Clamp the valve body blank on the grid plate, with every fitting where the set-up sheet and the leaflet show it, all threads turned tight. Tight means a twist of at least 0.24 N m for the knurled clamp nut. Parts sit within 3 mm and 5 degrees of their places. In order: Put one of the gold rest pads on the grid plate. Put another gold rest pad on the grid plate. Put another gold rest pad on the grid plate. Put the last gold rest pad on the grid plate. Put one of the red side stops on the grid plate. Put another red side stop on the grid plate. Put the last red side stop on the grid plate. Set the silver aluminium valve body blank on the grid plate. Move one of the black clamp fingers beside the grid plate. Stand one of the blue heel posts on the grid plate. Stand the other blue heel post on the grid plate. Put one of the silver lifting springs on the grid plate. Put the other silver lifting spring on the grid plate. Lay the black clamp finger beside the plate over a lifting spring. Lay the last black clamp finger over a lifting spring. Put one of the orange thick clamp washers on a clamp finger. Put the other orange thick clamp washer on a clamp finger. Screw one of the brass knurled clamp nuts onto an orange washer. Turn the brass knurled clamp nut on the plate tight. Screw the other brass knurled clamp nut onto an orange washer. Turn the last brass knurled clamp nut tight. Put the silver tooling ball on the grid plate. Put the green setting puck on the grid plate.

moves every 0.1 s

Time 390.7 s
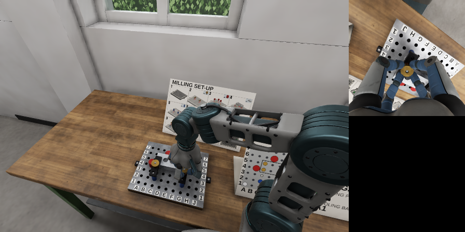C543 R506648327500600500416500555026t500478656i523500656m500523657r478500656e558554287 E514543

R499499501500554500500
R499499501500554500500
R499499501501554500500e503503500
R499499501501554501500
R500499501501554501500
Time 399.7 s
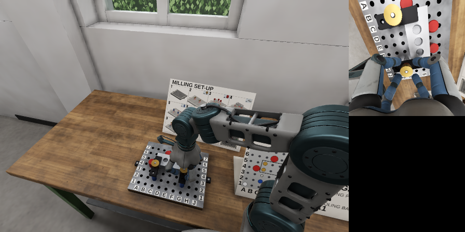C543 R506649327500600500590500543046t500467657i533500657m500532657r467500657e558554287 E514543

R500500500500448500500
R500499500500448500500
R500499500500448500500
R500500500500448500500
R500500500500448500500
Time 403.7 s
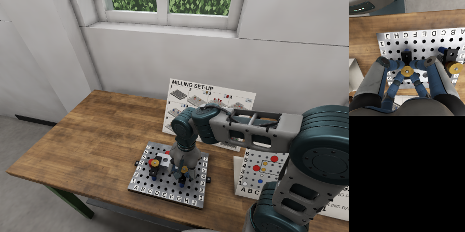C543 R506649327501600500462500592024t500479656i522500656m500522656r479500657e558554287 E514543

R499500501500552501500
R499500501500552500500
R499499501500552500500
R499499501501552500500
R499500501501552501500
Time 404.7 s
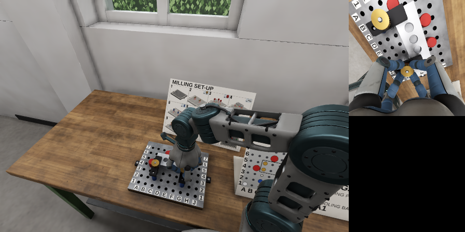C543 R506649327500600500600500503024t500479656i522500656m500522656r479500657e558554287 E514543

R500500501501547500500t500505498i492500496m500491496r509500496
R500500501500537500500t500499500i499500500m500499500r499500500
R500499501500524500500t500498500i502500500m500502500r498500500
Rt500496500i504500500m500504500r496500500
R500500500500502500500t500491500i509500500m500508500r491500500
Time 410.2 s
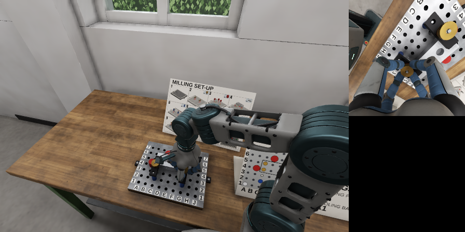C543 R506649327501600500540500592025t500479656i522500657m500522656r478500656e558554287 E514543

R499499501500551501500
R500499501501551501500
R500499501500551500500
R500499501500551500500
R500499501500551500500
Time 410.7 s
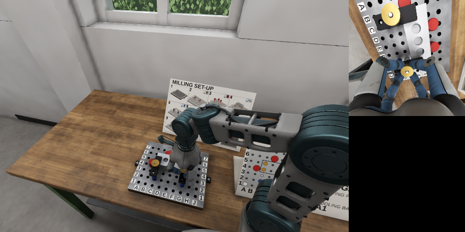C543 R506649327500600500595500530025t500479656i522500657m500522656r478500656e558554287 E514543

R500499501501551500500m499483492
R500499501501545500500t500506498i491500496m499491496r508500496
R500499501500536500500t500499500i500500499m500500499r501500500
R500499501500524500500t500498500i502500500m500502500r498500500
Rt500496500i504500500m500504500r496500500
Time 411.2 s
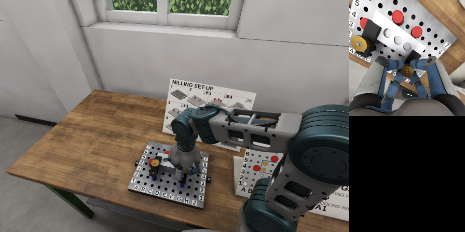C543 R506649327500600500590500457030t500477657i524500657m500525657r476500657e558554287 E514543

R501500500500502500500t500492500i509500500m500508500r492500500
Rt500491500m500508500r491500500
R500500500t500494501m500505501
Rr497500501
R500500500500491500500
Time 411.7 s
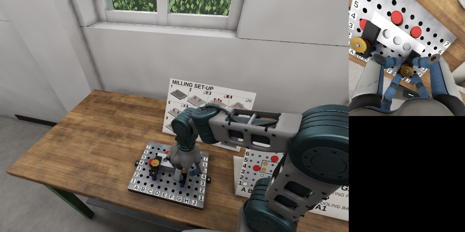C543 R506649327500600500591500458046t500467657i533500657m500533657r467500657e558554287 E514543

R500500500500475500500
R500500500500462500500
R500500500500454500500
R501500500500451500500
R501500500500450500500
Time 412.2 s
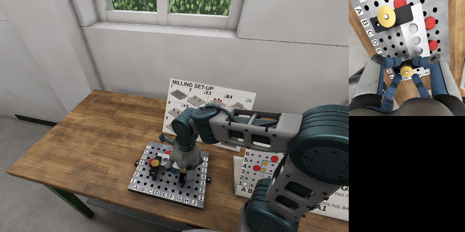C543 R506649327500600500594500533046t500467658i533500657m500533658r467500658e558554287 E514543

R500500500500449500500
R500500500500449500500
R500500500500450500500
R500500500500450500500
R500500500500450500500
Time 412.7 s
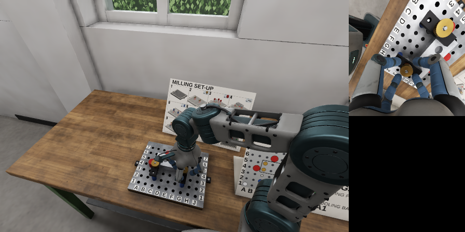C543 R506649327500600500529500596046t500467658i533500657m500533658r467500658e558554287 E514543

R500500500500450499500
R500500500500450499500
R500500500500450500500
R500500500500450500500
R500499500500450500500
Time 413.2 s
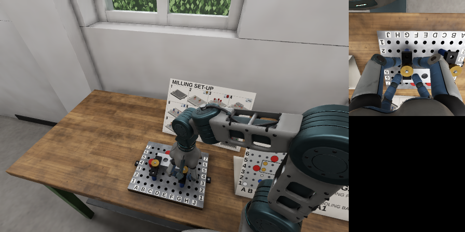C543 R506649327500600500440500580046t500467658i533500657m500533658r467500658e558554287 E514543

R500499500500450500500
R500500500500449500500
R500500500500449500500
R500500500500450500500
R500500499500450499500
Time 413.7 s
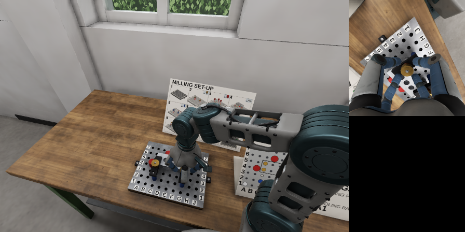C543 R506649327500600500400500499046t500467658i533500657m500533658r467500658e558554287 E514543

R500500499501450499500
R500500500501455500500t500511500i489500501m500489500r511500500
R500500500500464500500
R500500500500477500500t500502499i498500499m500497499r503500499
R500500500500490500500t500506497i491500496m500490496r510500496
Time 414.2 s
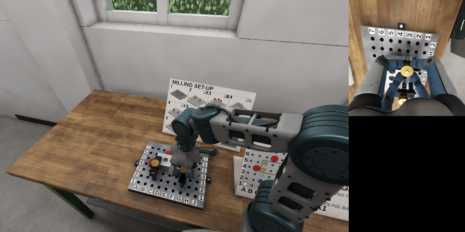C543 R506649327500600500421500438031t500475657i525500657m500525657r475500657e558554287 E514543

Rt500511495i485500493m500484493r516500493
Rt500514495i480500491m500480491r520500491
hold
R500500500500509500500i483500492
R500500500500525500500
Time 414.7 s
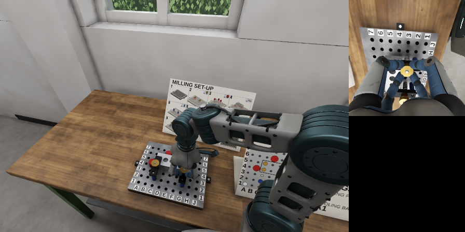C543 R506649327500600500416500446024t500478656i522500656m500521656r479500656e558554287 E514543

R500500500500539500500
R500500500500548500500
R500500500500552500500
R500500500500553500500
R500500500500553500500
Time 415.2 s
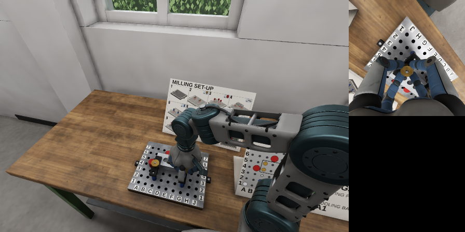C543 R506649327501600500406500534024t500478656i522500656m500521656r479500656e558554287 E514543

R500500500500553501500
R500500500500553501500
R500500500500553500500
R500500500500553500500
R500500500500553501500e502501502
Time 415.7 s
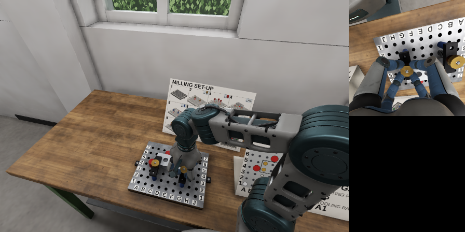C543 R506649327501600500476500597024t500478656i522500656m500521656r479500656e558554286 E514543

R500500500500553501500
R500500500500553501500
R499500501500553500500
R499500501500553500500
R500500501500553500500
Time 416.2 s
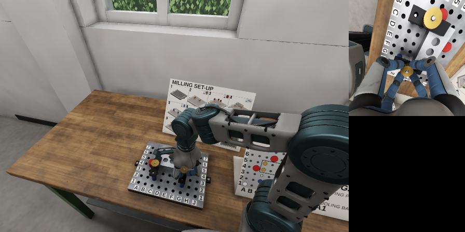C543 R506650327501600500567500574024t500478656i522500656m500521656r479500656e558554287 E514543

R500500501500553500500
R500500501501548500500
R500500501501538500500
R499500501500525501500
R499500501500512501500
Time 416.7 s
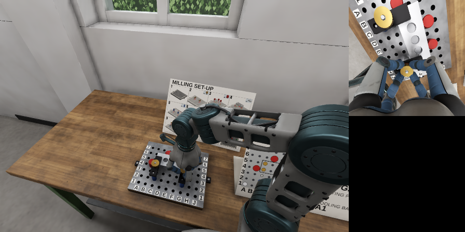C543 R506650327500600500598500518024t500478657i522500656m500521656r478500656e558554287 E514543

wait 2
Rt500509496i488500495m500486494r514500494
Rt500503499i496500498m500495498r505500498
Rt500499500i501500500m500501500r499500500
Rt500497500i503500500m500503500r497500500
R500500500t500495500i505500500m500505500r496500500
